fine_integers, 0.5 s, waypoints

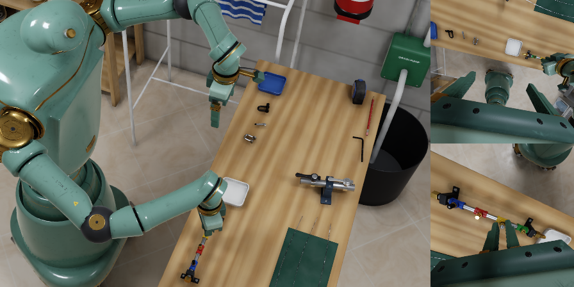R 595 -164 64, 0 0 -100, -59 81 0, 15. L 549 60 322, 0 0 -100, 0 -100 0, 110. Camera 852 -1024 1656, -17 58 -80, 94 34 4
59523,-16410,6416,9798,-29827,-37,1452,54857,6000,32211,-31416,2,17,11000

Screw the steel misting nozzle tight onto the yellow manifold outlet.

59469,-16413,6496,11609,-29179,-33,67,54855,5990,32209,-31416,2,7,11000
